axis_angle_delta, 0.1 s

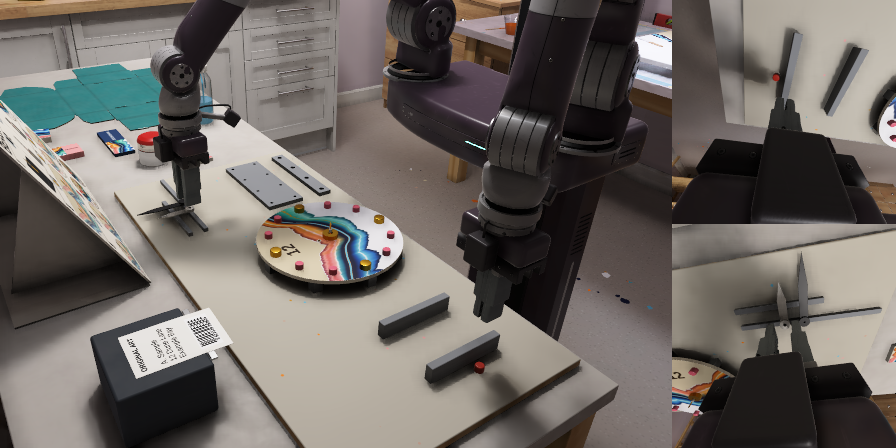R 539 -227 53, 1 0 -100, 4 -100 0, 22. L 365 317 94, 1 0 -100, 0 -100 0, 3. Base. Camera 862 685 562, -50 -70 -51, -83 56 3

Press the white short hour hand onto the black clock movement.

right position: 0.0 0.1 0.0
left position: 0.0 0.0 0.0; gripper: 0.6
base: 0.0 0.0 0.0
